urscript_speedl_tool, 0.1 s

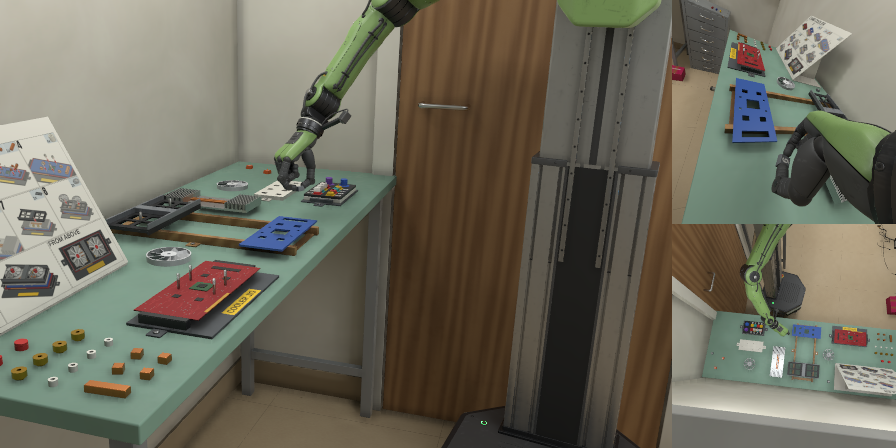R -76 387 1580, 11 99 -9, -76 3 -64, 5, tips 18 32 107, 18 60 108, 7 44 64, -10 42 57. Base. Camera 454, 1 28 96, 100 -3 0

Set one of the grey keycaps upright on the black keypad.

speedl(in_tool([0.009, -0.005, -0.014, 0.07, 0.04, -0.03]), a=5)
rq_move(255)
set_thumb([0.000, 0.000, 0.000])
set_index([0.000, 0.000, 0.000])
set_middle([0.000, 0.000, 0.000])
set_ring([0.000, 0.000, 0.000])
set_base([0.000, 0.000, 0.00])
